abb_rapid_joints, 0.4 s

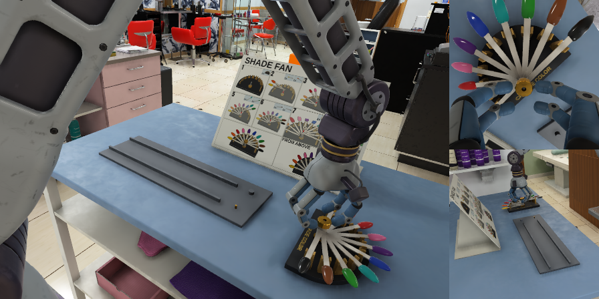R joints 30 28 107 0 45 -165, 754 -265 50, 0 0 -100, -70 71 0, 31, tips 18 -24 131, 18 24 130, -18 23 130, -18 -23 130. Torso joints 361. Base. Camera 267 -325 437, 76 45 -48, 54 -84 6
MoveAbsJ [30.2,27.5,107.5,0.0,44.8,-165.0], vmax, fine, tool0;
g_MoveTo 31.3;
Set_thumb [18.4,-23.6,130.6];
Set_index [18.4,23.7,130.4];
Set_middle [-18.4,22.6,130.3];
Set_ring [-18.4,-22.9,130.1];
Set_torso [361.2];
Set_base [0.0,0.0,0.0];

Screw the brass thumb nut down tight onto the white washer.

MoveAbsJ [30.2,27.5,107.5,0.0,44.9,-164.9], vmax, fine, tool0;
g_MoveTo 20.2;
Set_thumb [18.4,-17.7,130.6];
Set_index [18.4,18.7,130.4];
Set_middle [-18.4,17.6,130.3];
Set_ring [-18.4,-18.9,130.1];
